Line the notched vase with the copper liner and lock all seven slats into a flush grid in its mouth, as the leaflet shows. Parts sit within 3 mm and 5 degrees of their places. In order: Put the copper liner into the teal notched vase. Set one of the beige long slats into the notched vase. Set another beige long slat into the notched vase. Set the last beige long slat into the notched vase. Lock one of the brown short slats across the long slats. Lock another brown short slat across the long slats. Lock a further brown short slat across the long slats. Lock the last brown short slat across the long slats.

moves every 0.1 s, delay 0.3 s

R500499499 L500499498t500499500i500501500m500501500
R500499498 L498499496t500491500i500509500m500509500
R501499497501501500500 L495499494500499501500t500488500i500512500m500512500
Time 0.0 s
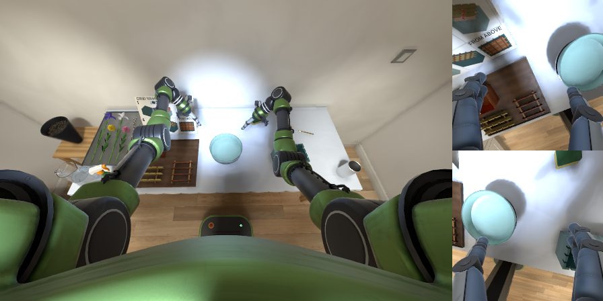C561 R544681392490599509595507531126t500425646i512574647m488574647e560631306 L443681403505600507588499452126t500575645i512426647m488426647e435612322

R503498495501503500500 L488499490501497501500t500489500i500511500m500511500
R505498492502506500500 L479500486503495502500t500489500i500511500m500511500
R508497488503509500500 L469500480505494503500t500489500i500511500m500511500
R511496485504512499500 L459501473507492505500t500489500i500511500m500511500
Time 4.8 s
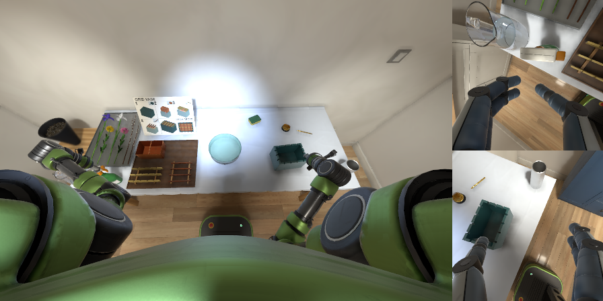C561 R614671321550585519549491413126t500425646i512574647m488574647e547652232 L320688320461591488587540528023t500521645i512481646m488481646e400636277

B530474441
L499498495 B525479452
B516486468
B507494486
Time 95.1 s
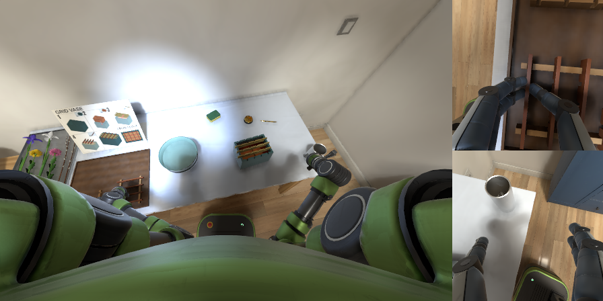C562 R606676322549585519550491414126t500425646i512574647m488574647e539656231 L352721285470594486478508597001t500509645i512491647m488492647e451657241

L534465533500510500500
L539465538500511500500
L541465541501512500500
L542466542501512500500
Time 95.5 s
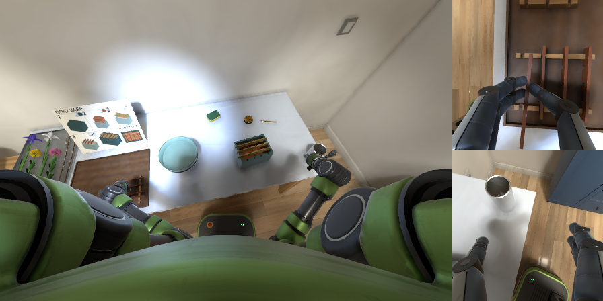C562 R606676322549585519550491414126t500425646i512574647m488574647e538656231 L359711292469594488485508599001t500509645i512491647m488492647e453657238

L543466541501512500500
L545466539500511500500
L548468537500511500500
L552471535500511500500
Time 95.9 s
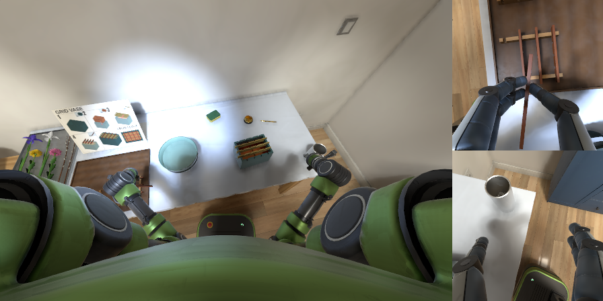C562 R606676322549585519550491414126t500425646i512574647m488574647e538656231 L373700306467594492499508600001t500509645i512491647m488492647e453656233

L557477532501511500500m500511495
L560483530501511500500
L563489527501512499500
L564494526500512499500
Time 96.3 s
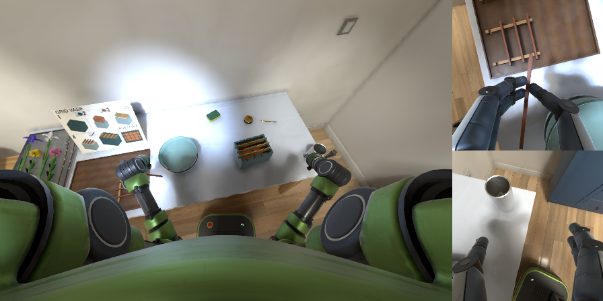C562 R606676322549585519550491414126t500425646i512574647m488574647e538656231 L389689319465594496511508599001t500509645i512491647m488492647e449656231

L564498525500512499500
L564500526500512500500
L564500527501512500500
L565500527501512500500
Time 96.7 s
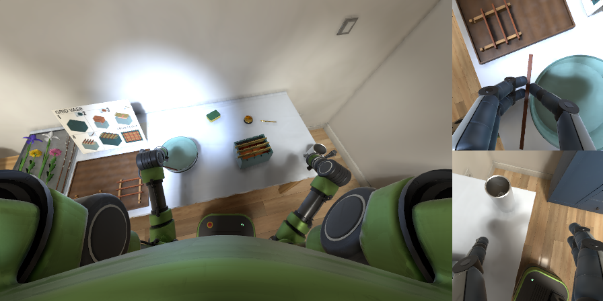C562 R606676322549585519550491414126t500425646i512574647m488574647e538656231 L410686328465593501524508597001t500509645i512491647m488492647e444657230

L566501526501512500500
L566501526500512499500
L566501525500512499500
L567501524500513499500
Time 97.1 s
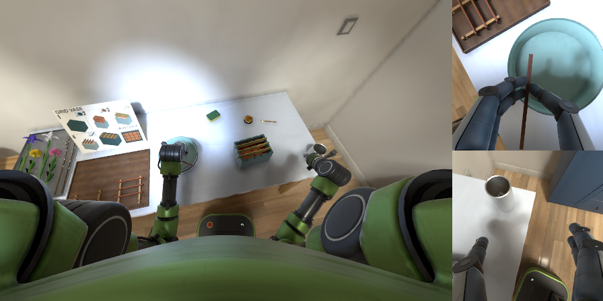C562 R606676322549585519550491414126t500425646i512574647m488574647e538656231 L431686338464593506537508592001t500509645i512491647m488492647e439657234

L567501523501513500500
L567501522501513500500
L567501521501513500500
L566501520501514499500
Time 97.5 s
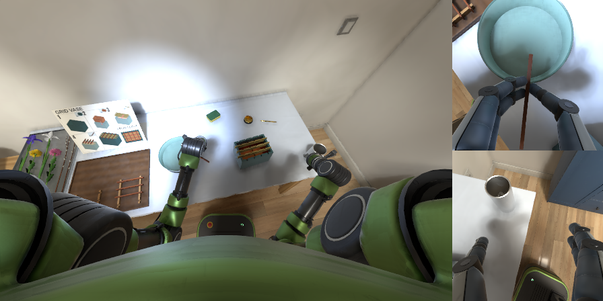C562 R606676321549585519550491414126t500425646i512574647m488574647e538656231 L454686346465593511550508586001t500509645i512491647m488492647e439658245

L566501519500514499500
L566501519500514499500
L566501518500514500500
L566500518501514500500
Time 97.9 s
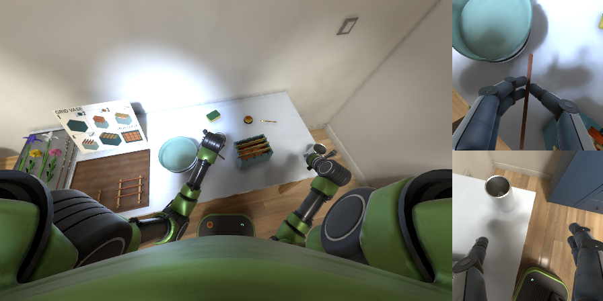C562 R606676321549585519550491414126t500425646i512574647m488574647e538656231 L476687354467593517563508578001t500509645i512491647m488492647e444657255

L566500517501514499500
L567500516501514499500
L567501515501515499500
L567501515501515500500
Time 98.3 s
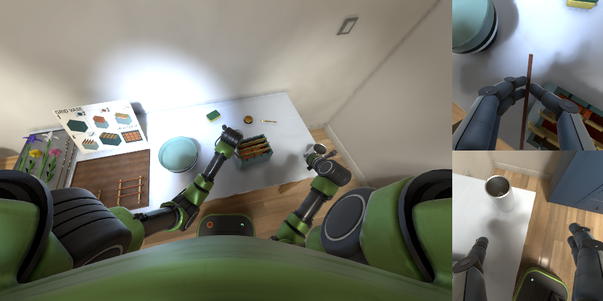C562 R606676321549585519550491414126t500425646i512574647m488574647e538656231 L498687361469592523574509566001t500509645i512491647m488492647e453655266

L564500514501515500500
L561500513501514499500
L555500511501513499500
L549500509501512499500
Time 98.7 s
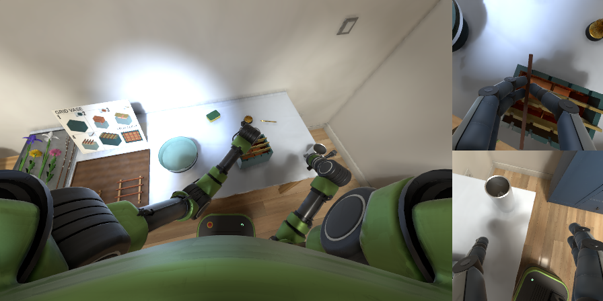C562 R606676321549585519550491414126t500425646i512574647m488574647e538656231 L521688366473592528584508553001t500509645i512491647m488492647e464650275

L541501507501511499500
L534502506500509499500
L526505504500507499500
L518505503500505499500
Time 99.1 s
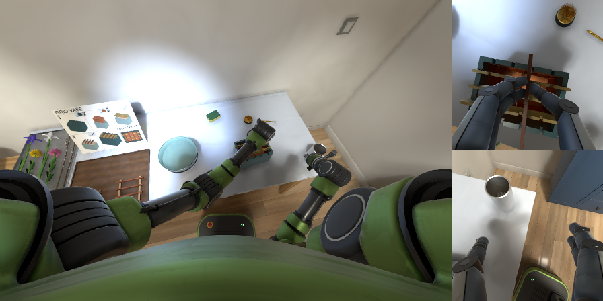C562 R606676321549585519550491414126t500425646i512574647m488574647e538656231 L540688370478592532591508540001t500509645i512491647m488492647e475642283

L510506501
L505505500
L501503500
hold
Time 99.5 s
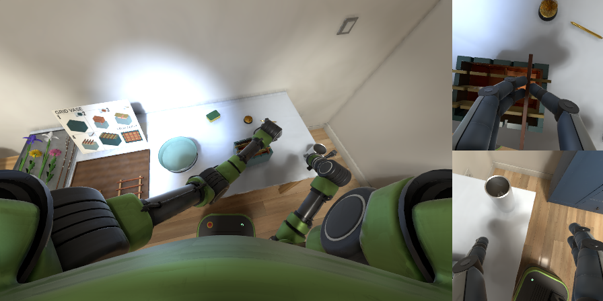C562 R606676321549585519550491414126t500425646i512574647m488574647e538656231 L549690372480592534594508533001t500509645i512491647m488492647e481637286

hold
hold
L499499499
hold
hold
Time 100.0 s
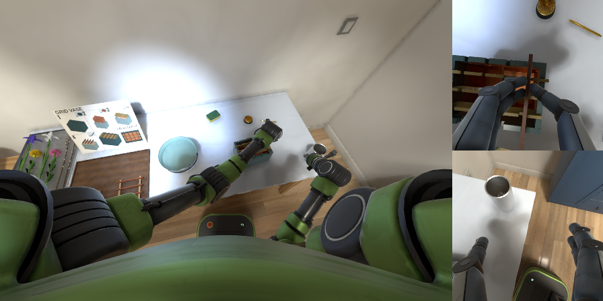C562 R606676321549585519550491414126t500425646i512574647m488574647e538656231 L550691373481592534594507532001t500509645i512491647m488492647e482637287

L498498498
hold
hold
L499499499
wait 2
L499500500501500500500t500490496i500508497m500509496
L499501500501500501500t500492497i500507497m500508496
L499504499t500494498i500506498m500507497
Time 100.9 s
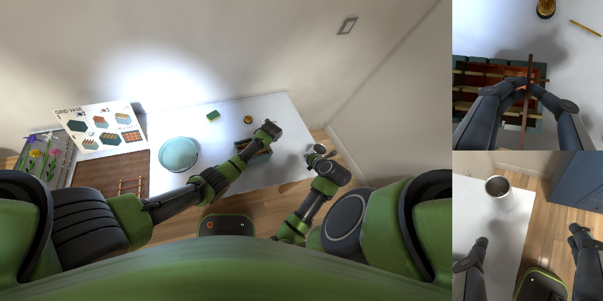C562 R606676321549585519550491414126t500425646i512574647m488574647e538656231 L549691372481592534594507532001t500509645i512491647m488492647e481637287

L499505499501499501500t500494498i500505498m500506498
L499506499t500495498m500505498
L499506499i500504498
L499506499501500500500t500496498i500504499m500505498
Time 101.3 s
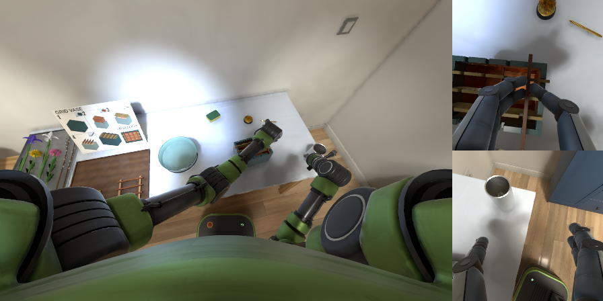C562 R606676321549585519550491414126t500425646i512574647m488574647e538656231 L549692373480592535594508533001t500510646i512491647m488492647e482637287

L499505499
L499504499t500497499i500502499m500503499
L499501499t500499500i500501500m500501500
L499498499t500501500i500499500m500499500
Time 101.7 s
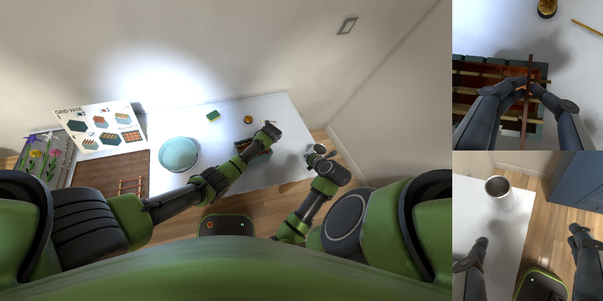C562 R606676321549585519550491414126t500425646i512574647m488574647e538656231 L549695373480591535594508533002t500511646i512491647m488492647e482637287

Lt500502500i500497500m500497500
Lt500503500i500496500m500496500
Lt500506500i500494500m500493500
hold
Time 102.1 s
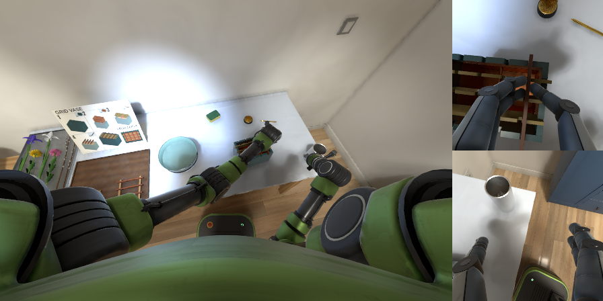C562 R606676321549585519550491414126t500425646i512574647m488574647e538656231 L549695373480591536594508533004t500512646i512490647m488491647e482637287

hold
hold
Li500499499
Lt500500499
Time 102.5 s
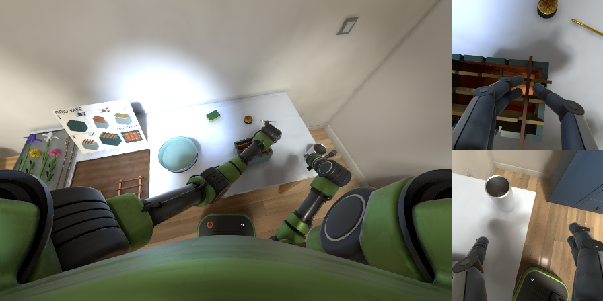C562 R606676321549585519550491414126t500425646i512574647m488574647e538656231 L549695373480591536594508533016t500517646i512484647m488484647e482637287

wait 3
L499500499
L498501499t500497500i500503500m500505499
Lt500496500i500504500m500506499
Lt500496500i500504500
Lt500496500i500504500m500505500
Lt500496500i500504500m500504500
